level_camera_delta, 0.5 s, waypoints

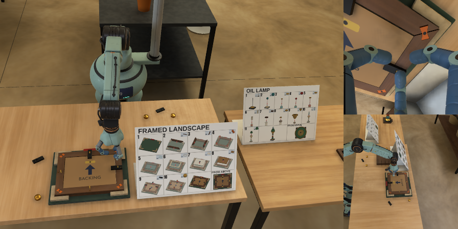R -162 1149 1000, 0 100 -1, 99 0 15, 29, tips 0 -23 133, 20 11 133, -20 11 133. Base. Camera 1221, 5 67 74, 100 -8 0

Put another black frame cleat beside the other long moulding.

R500500502501500500499i501500500m499499500 B502499500
